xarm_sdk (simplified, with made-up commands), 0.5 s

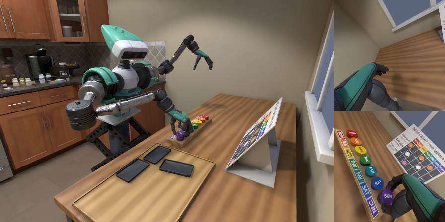R 488 -137 58, 0 0 -100, 93 38 0, 39, tips 15 20 124, 24 73 125, 7 74 125, -10 43 56, -22 42 51. L 430 421 309, 1 0 -100, -91 -42 -1, 96, tips 15 12 123, 21 -106 124, 4 -106 125, -13 -107 122, -28 -104 102. Base. Camera 776 -893 464, -41 85 -34, 90 43 0
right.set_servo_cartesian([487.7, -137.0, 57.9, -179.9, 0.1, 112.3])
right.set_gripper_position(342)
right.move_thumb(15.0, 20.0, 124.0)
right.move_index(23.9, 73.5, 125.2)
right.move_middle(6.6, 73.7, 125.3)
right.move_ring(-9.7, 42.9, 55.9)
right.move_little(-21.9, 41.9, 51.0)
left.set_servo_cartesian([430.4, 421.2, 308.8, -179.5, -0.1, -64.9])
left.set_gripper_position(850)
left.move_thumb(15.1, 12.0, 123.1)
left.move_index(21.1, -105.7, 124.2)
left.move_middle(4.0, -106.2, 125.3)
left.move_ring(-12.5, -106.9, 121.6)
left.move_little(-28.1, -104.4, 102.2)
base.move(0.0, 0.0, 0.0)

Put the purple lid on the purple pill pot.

right.set_servo_cartesian([487.3, -136.6, 48.3, -179.9, 0.0, 112.3])
right.set_gripper_position(206)
right.move_thumb(16.0, 28.0, 123.0)
right.move_index(23.4, 68.7, 124.3)
right.move_middle(6.6, 70.7, 124.3)
right.move_ring(-9.8, 42.4, 56.0)
right.move_little(-21.5, 41.6, 51.2)
left.set_servo_cartesian([430.4, 420.8, 308.9, -179.5, -0.1, -65.0])
